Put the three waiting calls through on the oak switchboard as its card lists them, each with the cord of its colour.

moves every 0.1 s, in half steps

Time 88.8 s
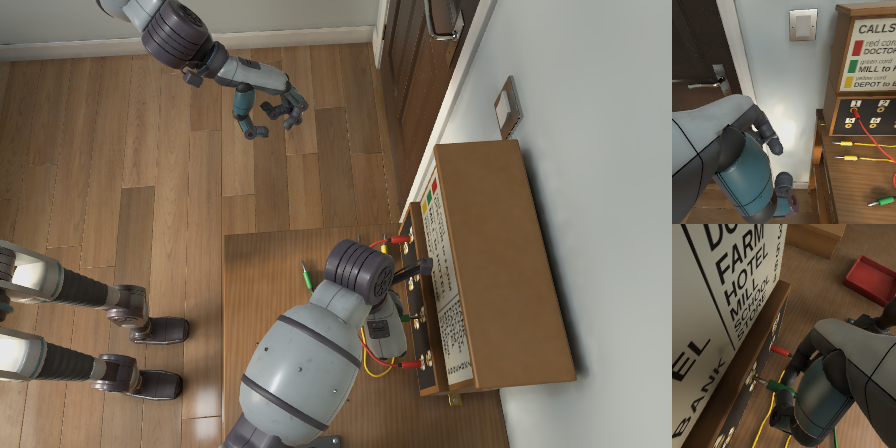C568 R533741294523591536508535407001t526541633i527569636m509556578e451683210 L476712382518589458408500460014t524466633i526417635m509446593e361650476

R510500501501502497500
R510500501502506487500t500511496i502490495
R507502500501508476500
R503502501502508477500t501513494i502488493
R503500501502506485500t502514493i502485491
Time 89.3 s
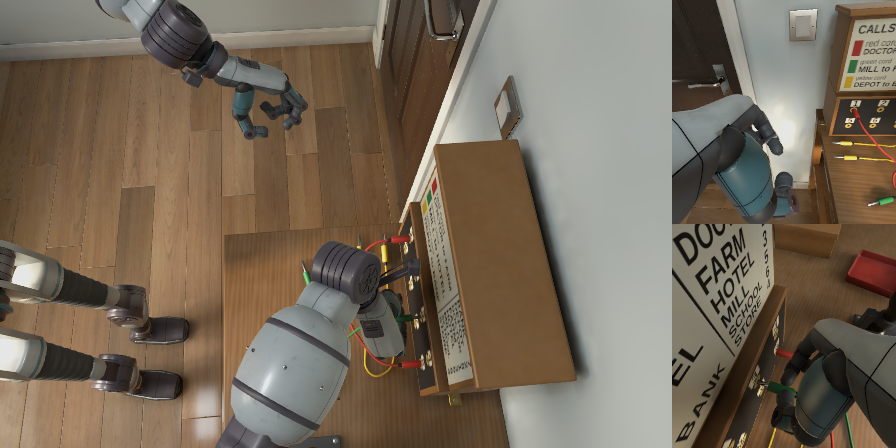C568 R536741294537586535508535407000t525542633i528569637m509556578e450685209 L475711382518589458408500460014t524466633i526417635m509446593e361650476

R506502501500504493500i502486492
R508500502t501511495i499488493
R512500504t503514493i496486492
R511502503t504513493i503487492
R513500502
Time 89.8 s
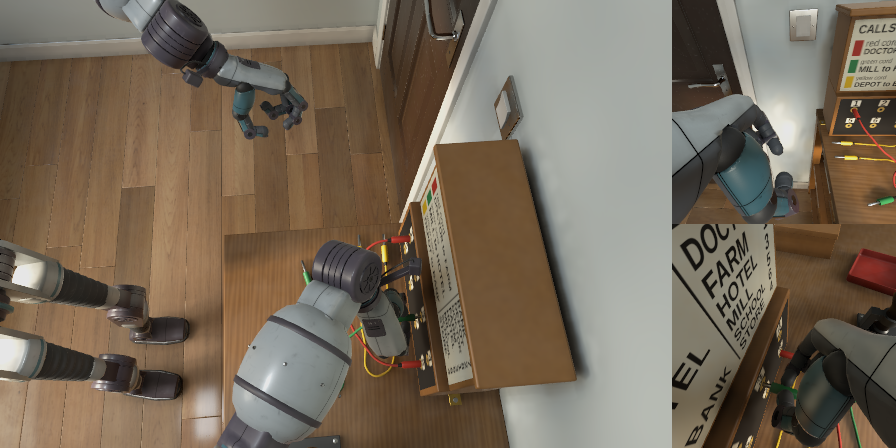C568 R538741294539585535508534406000t525542633i527569637m509556578e450685209 L475712382518589458408500460014t524466633i526417635m509446593e361650476

R514502501t503516492i503485491
R517502501t503517491i503483489
R517502501t503519490i502481488
R518502503t505521489i502479486
R518502503
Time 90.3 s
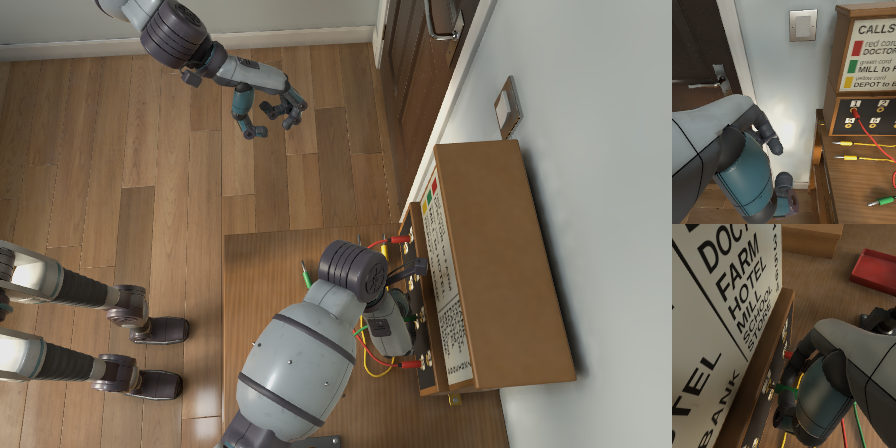C568 R540741294539585535507535406000t523542633i528569637m509556578e451685211 L475711382518589458408500460014t524466633i526417635m509446593e361650476

R520502502
R519502500t504520489
R514502501
hold
R502502499
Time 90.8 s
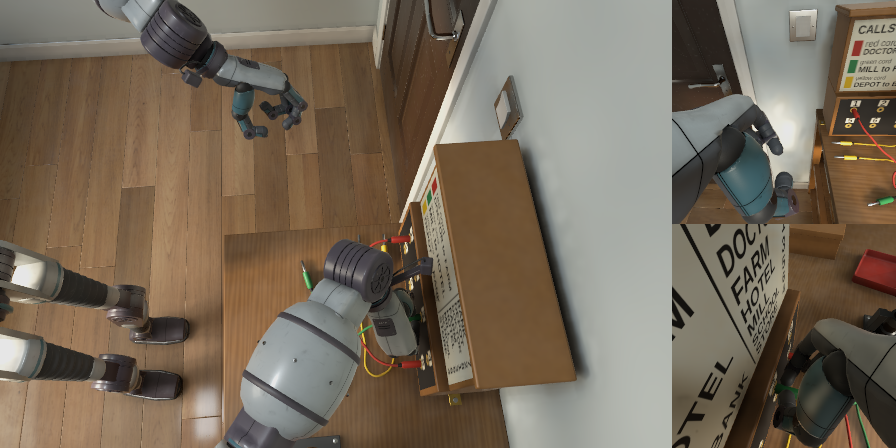C568 R542741294540585535508535406000t523542633i528569637m509556578e451684212 L475711382518589458408500460014t524466633i526417635m509446593e361650476

R494502499
hold
Rt503517491i503482488
Ri503483489
Rt503519490i503481487
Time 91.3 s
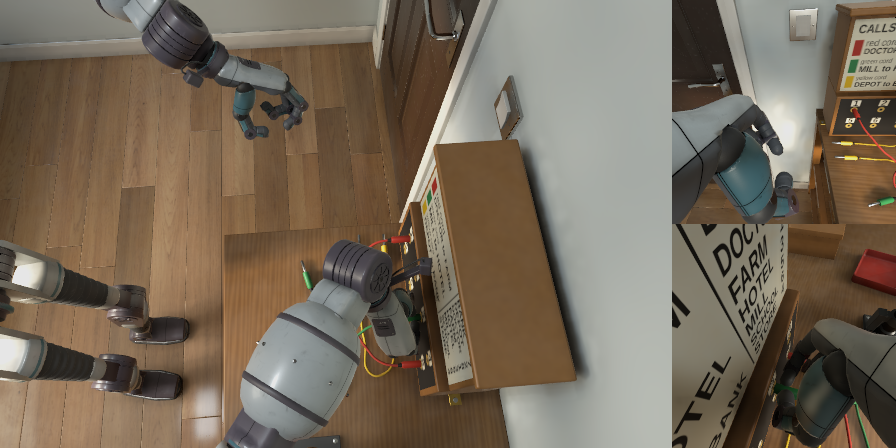C568 R542741294539585535508535406000t524542633i528569637m509556578e451684212 L476712382518589458408500460014t524466633i526417635m509446593e361650476

Rt503521489i504479486
R500502500
R502502499
R503502501
R506502501
R507502500
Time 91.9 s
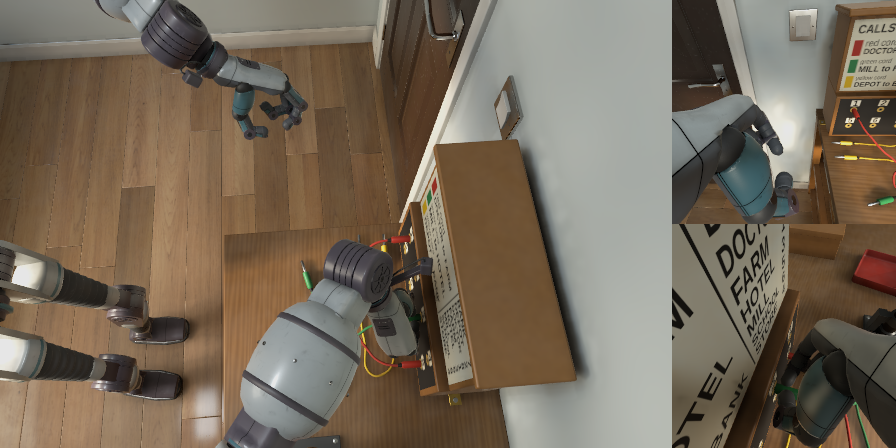C568 R542741294539585535508535406000t523542633i527569637m509556578e451684212 L475712382518589458408500460014t524466633i526417635m509446593e361650476

R510502501
hold
hold
R504502500
R503502501
hold
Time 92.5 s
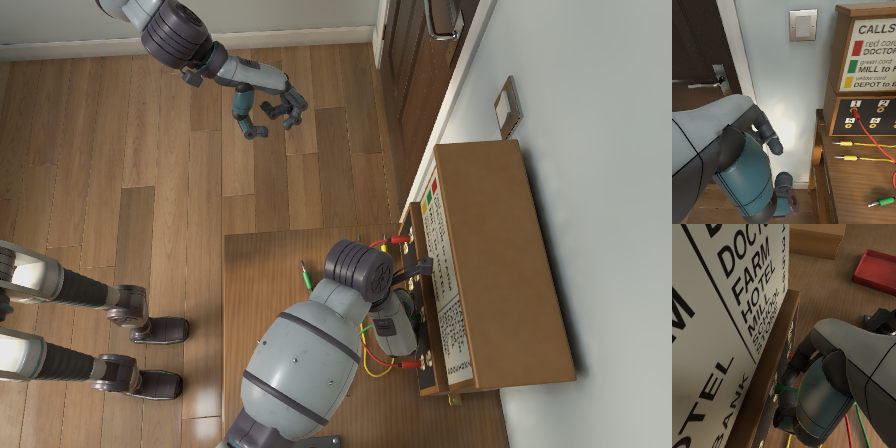C568 R542741294539585535508535406000t523542633i527569637m509556578e451684212 L476711382518589458408500460014t524466633i526417635m509446593e361650476

R503502501
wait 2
Rt502511495i502489494
R500502500t500500501i500499500
Rt500499500i500501500
hold
R498504501t500499500i500501500
R496504500t500498500i500502500
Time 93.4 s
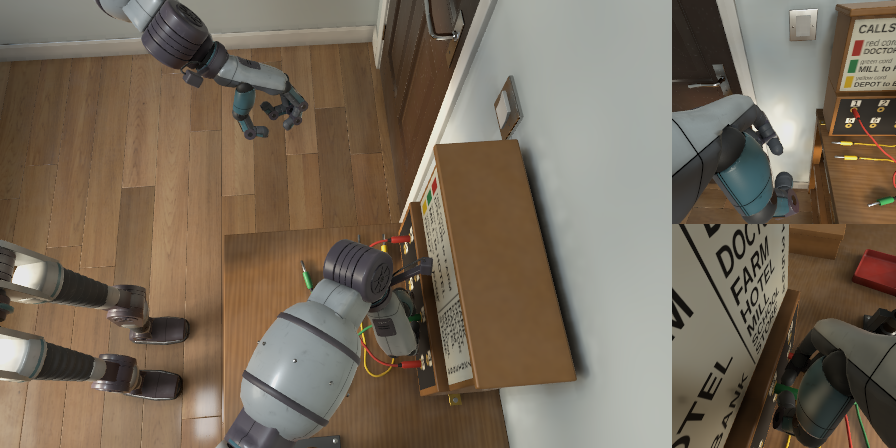C568 R542741294539585535508535406002t523541634i527570637m509556578e451684212 L476712382518589458408500460014t524466633i526417635m509446593e361650476

R483504499t500494500i499506500m500500501
R468504498t501491500i499511499m500499506
R461504498t501493500i499508499m500497509
R462504500t501499500i500504499m500498509
R477504500t500503500i500499499m500499508
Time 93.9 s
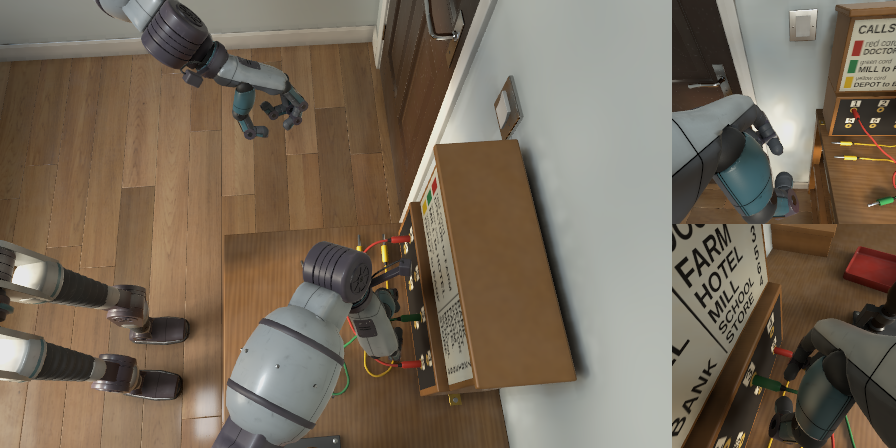C568 R533742294540585535508534406013t524534634i526580636m509554587e449686208 L476711382518589458408500460014t524466633i526417635m509446593e361650476

R493502500500500500500t500504500m500501506
Rt500503500
hold
Rt501500500i500498500m500500501
Rt500503500i500495500
R502498499
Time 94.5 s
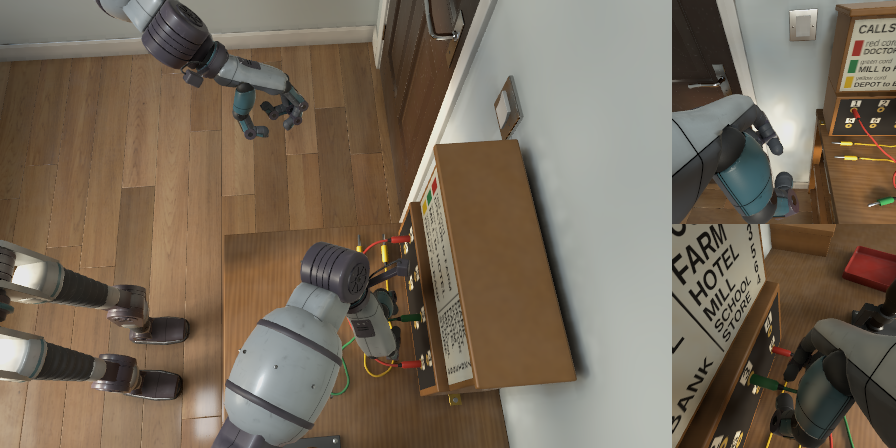C568 R533742294540585535508534406008t524537634i526577635m509554593e449686207 L476712382518589458408500460014t524466633i526417635m509446593e361650476

R503500501t500504500i501495500
R503500501t500504500i500495500
R503500501i500495500
Rt500504500i501495500
R503500501t500504500i501495500
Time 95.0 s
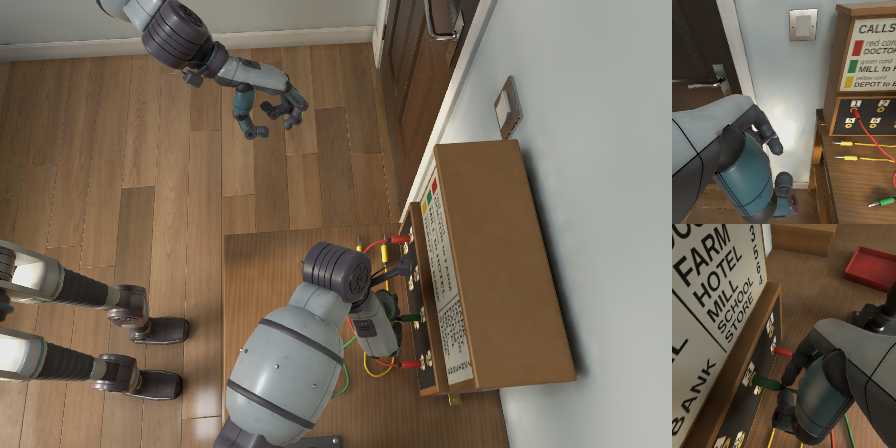C568 R534742294540585535508534406000t524543634i527569636m509554593e449686208 L476712382518589458408500460014t524466633i526417635m509446593e361650476

R504500500t500504500i500496500
R507500500t500500499i500499499
R513502502t501508496i501492496m500500498
R517502501t503516492i503485491m500499496
R517500501t504521489i504480487
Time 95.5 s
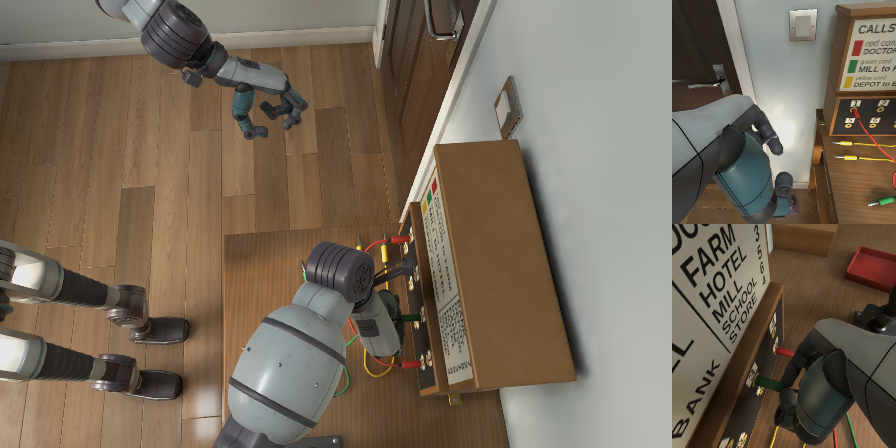C568 R535742294540585535508534406000t522545633i527567636m509554591e449686209 L475711382518589458408500460014t524466633i526417635m509446593e361650476

Rm500500496
Rm500500496
R506500499m500500496
R500500500m500500496
R499500498
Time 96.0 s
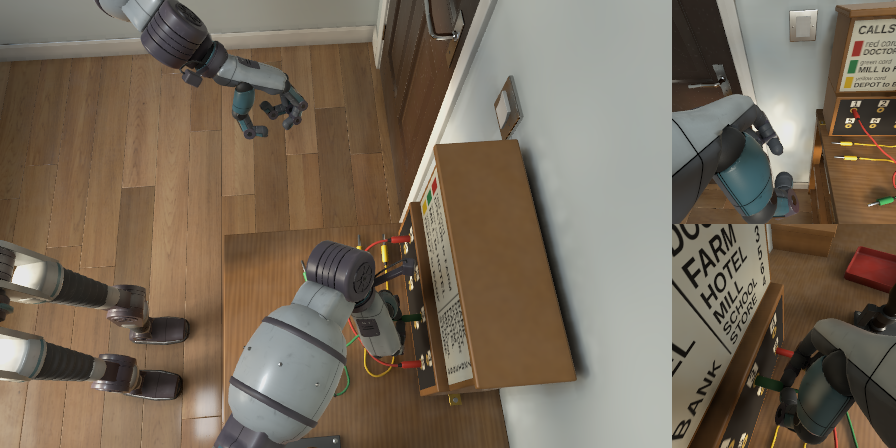C568 R535742294540585534507534406000t522546633i528567636m509554585e450685209 L476711382518589458408500460014t524466633i526417635m509446593e361650476

Rm500500496
hold
Rm500501497
Rm500501498
R500500500t504512493i502488491m500500502
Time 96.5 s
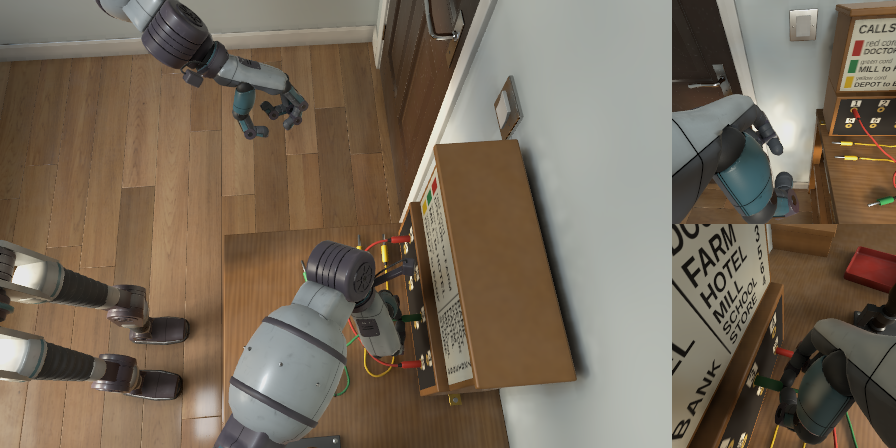C568 R535742294539585534507534406000t522546633i528567636m509555580e450685209 L476712382518589458408500460014t524466633i526417635m509446593e361650476

Rt502498500i499503497m500500507
Rt502489501i498514499m500500507
R499500498t502487502i498516500m500500507
Rt501488501i498513501m500500503
Rt500495500i499505501m500500506
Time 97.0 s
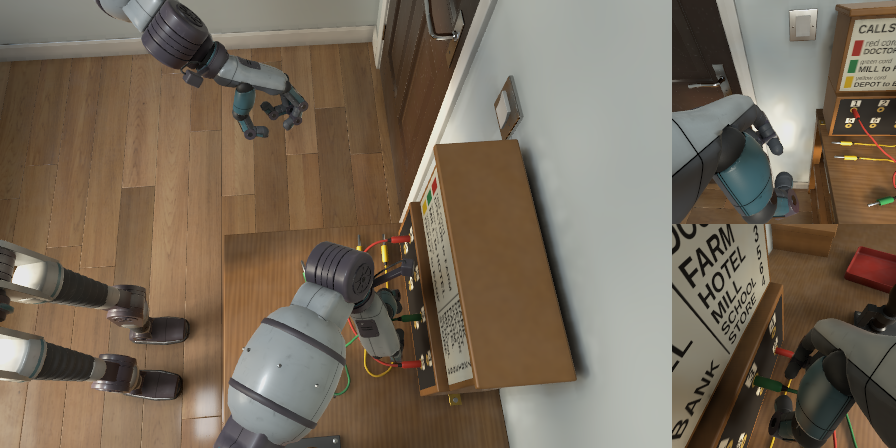C568 R535742294540585535508534406015t525533634i526583635m509554589e449686208 L476712382518589458408500460014t524466633i526417635m509446593e361650476

hold
Rt500501500i500499500
hold
hold
R497500499
R494496499
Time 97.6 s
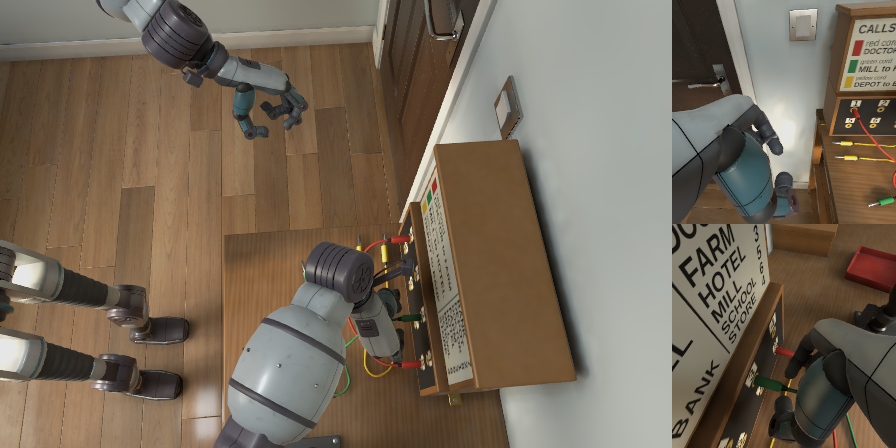C568 R535742294540585535508534406014t524534634i526583635m509554593e449686208 L476712382518589458408500460014t524466633i526417635m509446593e361650476

R485480498
R473462498500498500500e495494484
R467460497497488499500
R466470498494476499500
R467476497493468497500
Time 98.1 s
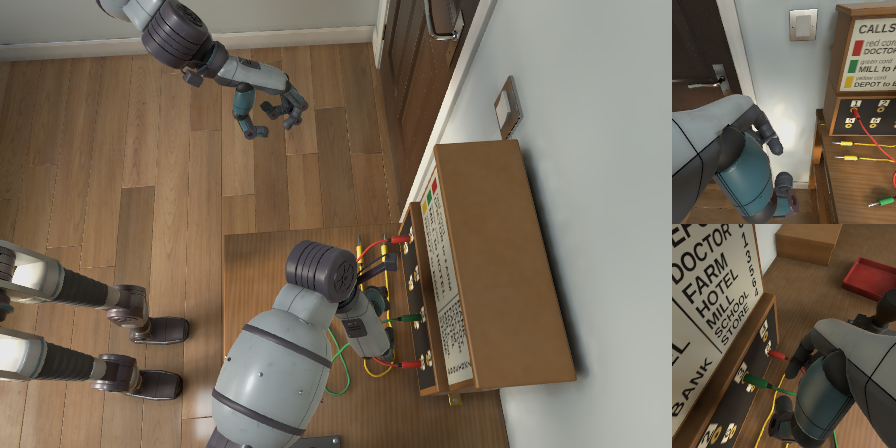C568 R528734293537585536516532407014t524534634i526583635m509554593e448683202 L476712382518589458408500460014t524466633i526417635m509446593e361650476

R466480498493462497500
R465484496493462497500
R464486499493462497500
R461494505495462496500
R461500510495460496500
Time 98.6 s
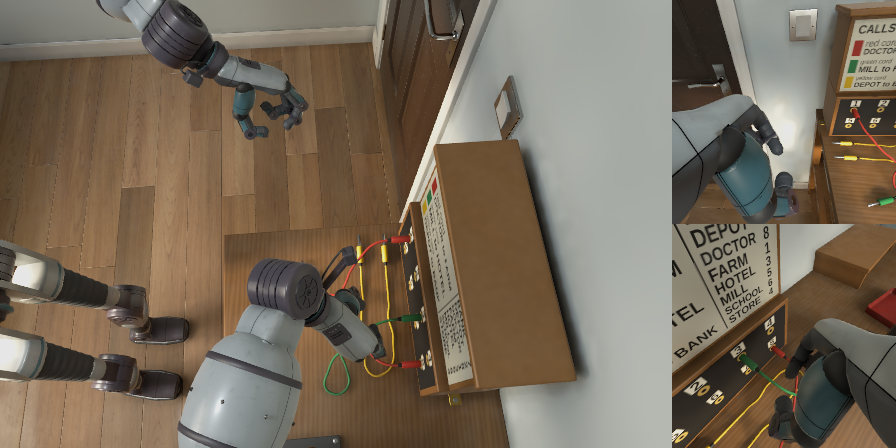C568 R518730294527587542549526417014t524534634i526583635m509554593e443678191 L476712382518589458408500460014t524466633i526417635m509446593e361650476

R463506513495462496500
R467512515497462495500
R471518518497462495500
R469520519497462495500
R470520521498462492500
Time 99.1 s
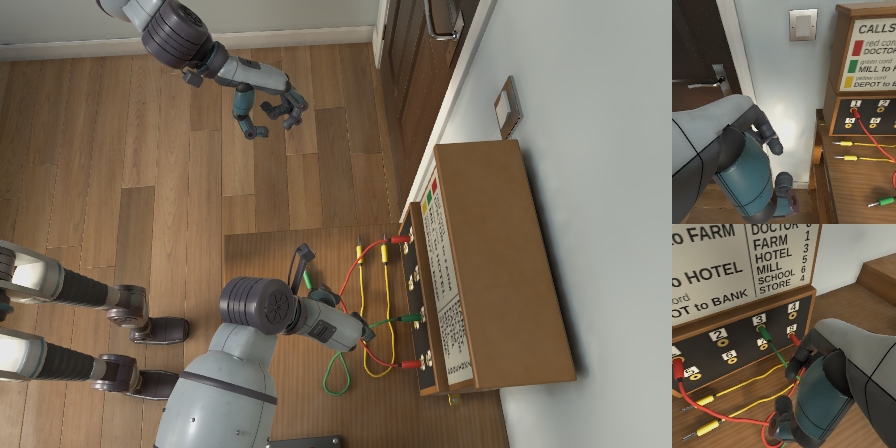C568 R508734299515588546576519438014t524534634i526583635m509554593e439677184 L476712382518589458408500460014t524466633i526417635m509446593e361650476

R472520520498462492500
R470520521499462494500
R472520520500462493500
R472522520500462493500
R472520520500462493500
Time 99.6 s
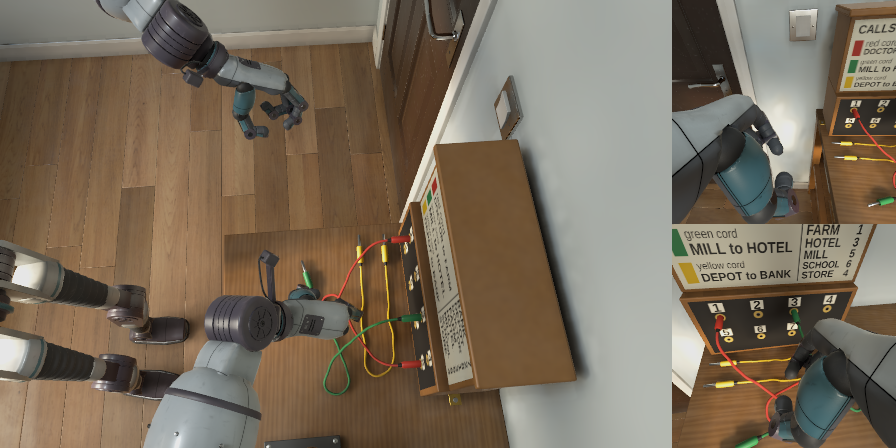C568 R500740304504588547594512469014t524534634i526583635m509554593e435678179 L476712382518589458408500460014t524466633i526417635m509446593e361650476

R473518521500462493500
R473522521502462492500
R475524520503462493500
R475526517503462493500
R481528514503462493500
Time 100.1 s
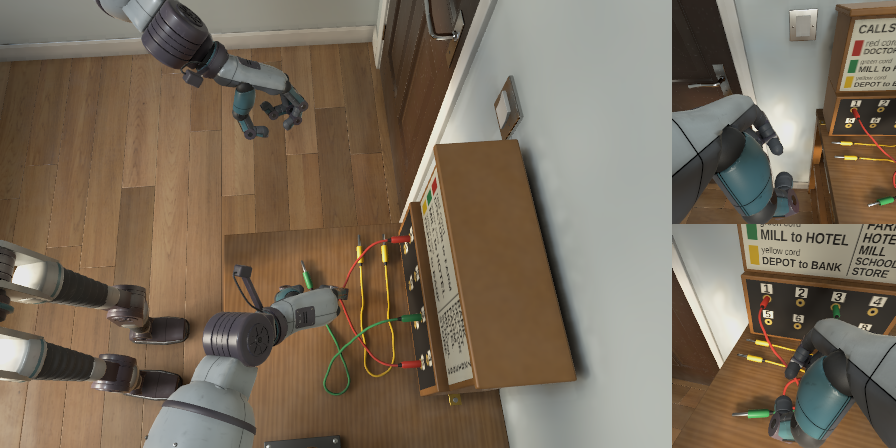C568 R492745310494588547600505504014t524534634i526583635m509554593e432678176 L476712382518589458408500460014t524466633i526417635m509446593e361650476

R486534511503462493500e499488494
R493532507504468495500e502486496
R498526504504476495500e503488498
R500516500e502494499
R502502499502496499500e500496500
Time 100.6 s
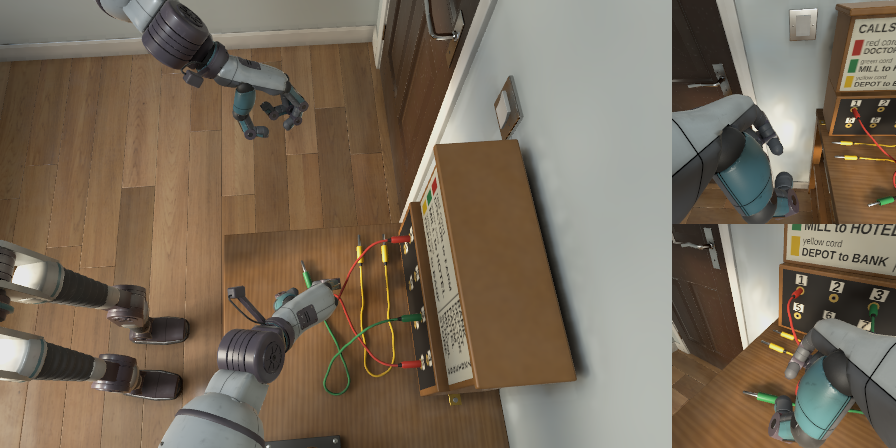C568 R490753312486588546596500529014t524534634i526583635m509554593e432676175 L476712382518589458408500460014t524466633i526417635m509446593e361650476

Re500498500
hold
R502504503
R504522518
R505546532498502501500
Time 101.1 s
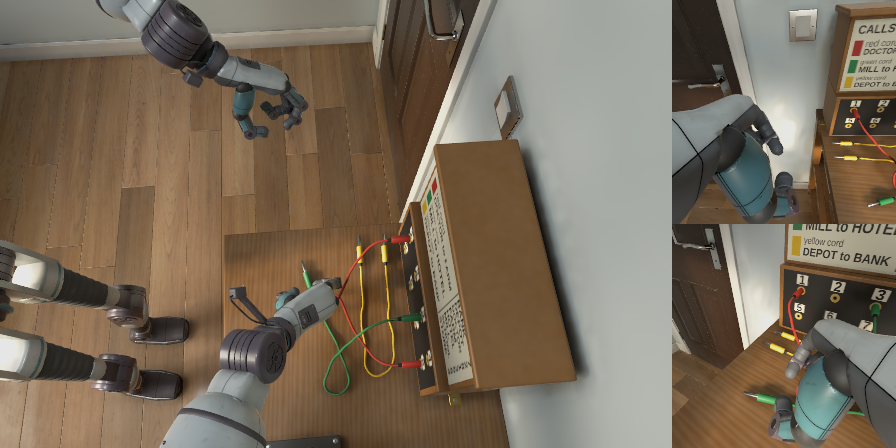C568 R490754313486587546595499530014t524534634i526583635m509554593e433677176 L476711382518589458408500460014t524466633i526417635m509446593e361650476

R505554535
R506550529500502500500
R503544517
R500540504
R500530500
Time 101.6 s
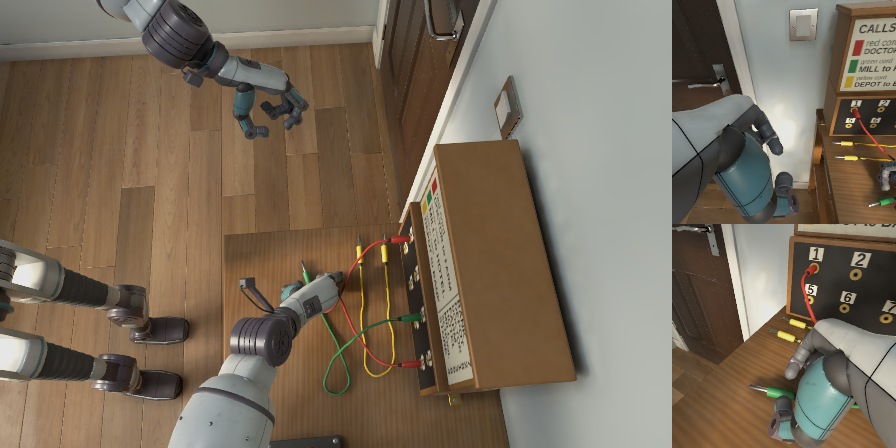C568 R491767319486588546596500529014t524534634i526583635m509554593e434687183 L476712382518589458408500460014t524466633i526417635m509446593e361650476

R500522500
R498512501
hold
hold
hold
R500502500t500503500i501496500
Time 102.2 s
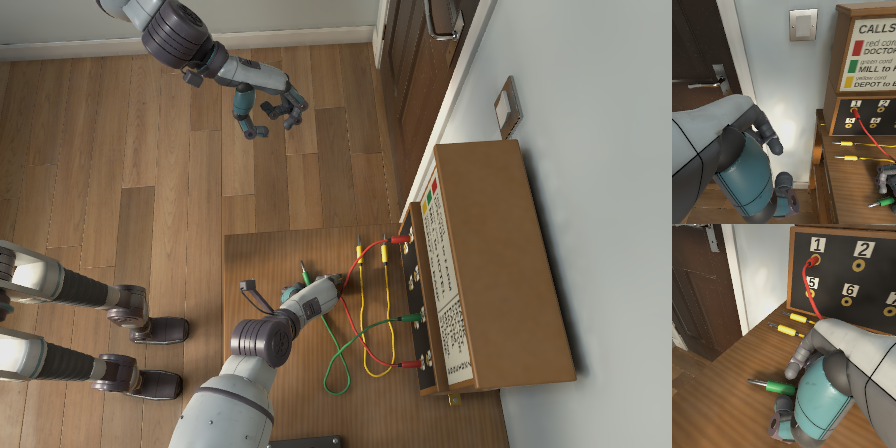C568 R491770319486588546596500529014t524534633i526583635m509554593e434689184 L476712382518589458408500460014t524466633i526417635m509446593e361650476

R502504499t500504500i501495500
Ri501495500
R500504500t499503500i500495500
Rt499502500i500495500
Rt499502500i500495500
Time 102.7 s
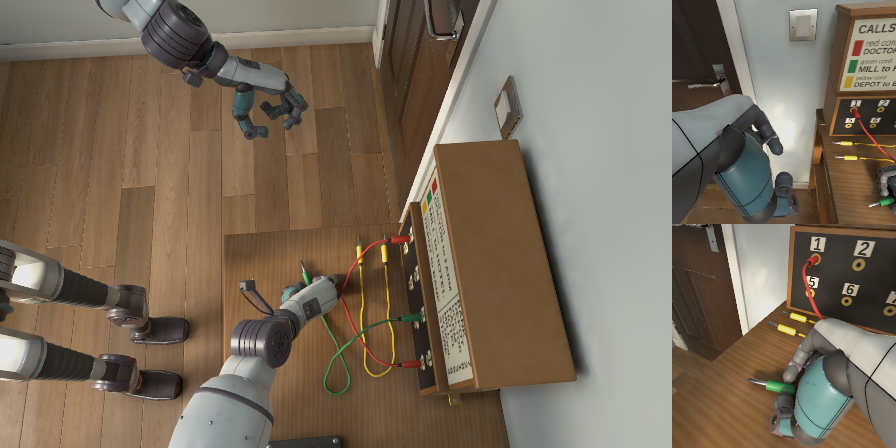C568 R491771319486588546596500529007t525538633i526575635m509554593e434689184 L475712382518589458408500460014t524466633i526417635m509446593e361650476

Rt499502500i500495500
R503504501t499503500i500495500
Rt499504500i500495500
Rt499500500i500499500
Rt500506498i501494497m500500498
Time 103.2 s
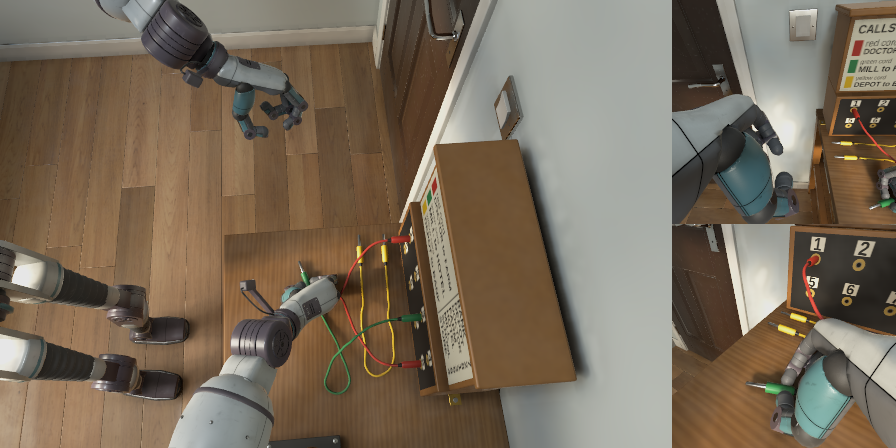C568 R491771319486588546596500529002t525540633i527570636m509554593e434689184 L475712382518589458408500460014t524466633i526417635m509446593e361650476

Rt500512495i502489494m500499496
Rt501516493i503485491
Ri503486492m500500496
Rt501516493m500500496
R502502499i501486492m500500496
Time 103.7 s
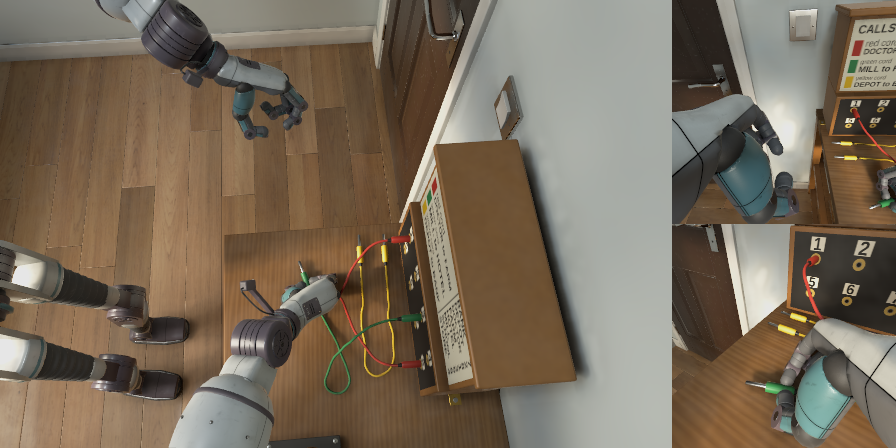C568 R491771319486588546596500529000t525541633i528568635m509554587e434689184 L476712382518589458408500460014t524466633i526417635m509446593e361650476

R502494499m500500496
R500486500500502500500m500500496
R500478500500508500500t502515493i500487492m500500496
R498476501500514500500t501511495i498490495m500500496
R496474500500524500500t502508497i497493497m500500497
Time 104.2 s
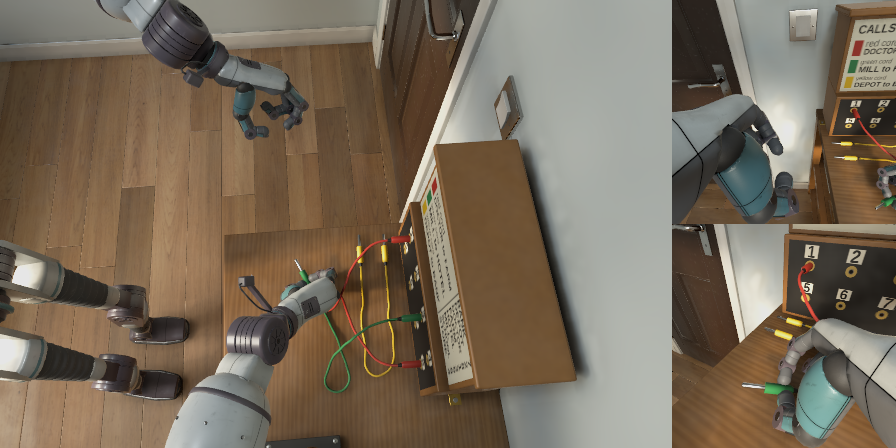C568 R491767319489588547597500523000t523542634i532567635m509554581e433690183 L476712382518589458408500460014t524466633i526417635m509446593e361650476

R498470501498532501500m500501498
R500470504498536501500t502510496i500491495m500502498e497524514
R505468509498536501500t502512495i502489494
R507470512498538501500t502513494i502487493
R510472513498538501500t503515493i503486492
